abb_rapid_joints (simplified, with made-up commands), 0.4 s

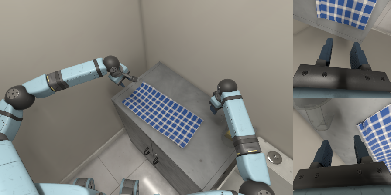R joints 76 83 -70 89 85 -96 -21, 518 -687 1044, 0 -6 -100, -45 89 -5, 49. L joints 102 -12 -98 55 99 -76 -63, 664 -202 1093, 19 -16 -97, -75 62 -24, 40. Torso joints 273. Camera 78 -403 1839, 54 9 -84, 4 -100 -8
T_ROB_R: MoveAbsJ [75.6,82.8,-70.1,89.2,85.0,-96.2,-20.9], v10, fine, tool0;
T_ROB_R: g_MoveTo 49.2;
T_ROB_L: MoveAbsJ [101.6,-11.5,-98.0,55.1,99.0,-75.6,-63.2], v10, fine, tool0;
T_ROB_L: g_MoveTo 40.0;
Set_torso [273.2];

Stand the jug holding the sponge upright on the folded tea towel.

T_ROB_R: MoveAbsJ [75.6,81.5,-69.4,84.3,86.9,-96.0,-24.0], v50, fine, tool0;
T_ROB_L: MoveAbsJ [103.0,-10.9,-96.5,55.8,103.0,-84.4,-63.7], v100, fine, tool0;
